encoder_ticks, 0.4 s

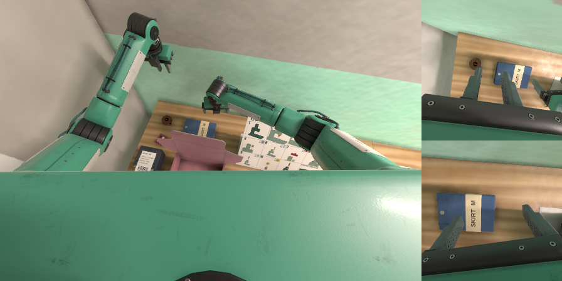R joints 47 13 -72 74 36 -76 57, 637 -25 963, 25 0 -97, 2 -100 1, 100. L joints 44 18 -30 83 32 -100 16, 719 197 1153, 24 -6 -97, -20 -98 1, 32. Torso joints 927. Base. Camera 123 4 1695, 43 0 -90, 0 -100 0
2581,2200,1230,2890,2456,1185,2696,100,2554,2247,1703,2988,2411,916,2228,32,927,0,0,2048

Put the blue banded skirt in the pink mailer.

2581,2199,1229,2891,2455,1184,2697,100,2552,2249,1704,2990,2412,916,2228,32,927,4,5,2033
